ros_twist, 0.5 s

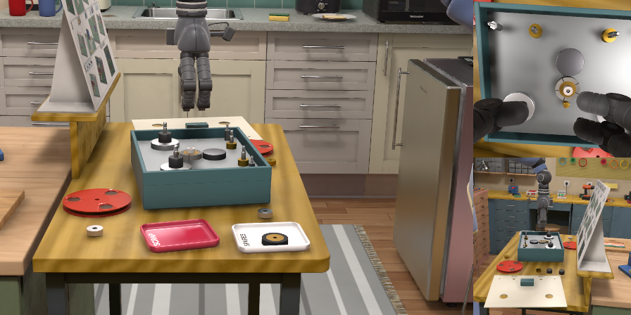R 725 -42 156, 0 -1 -100, -38 92 -1, 46, tips 0 -35 158, 15 33 160, -15 34 161. Base. Camera 355 1443 512, 18 -94 -29, -98 -19 2

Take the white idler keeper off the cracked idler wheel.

twist: {linear: {x: -0.010, y: 0.043, z: -0.088}, angular: {x: 0.01, y: 0.00, z: 0.00}}
gripper: {position: 0.046}
thumb: {thumb_x: 0.000, thumb_y: 0.000, thumb_z: 0.000}
index: {index_x: 0.000, index_y: 0.000, index_z: 0.000}
middle: {middle_x: 0.000, middle_y: 0.000, middle_z: 0.000}
cmd_vel: {linear: {x: 0.000, y: 0.000}, angular: {z: 0.000}}
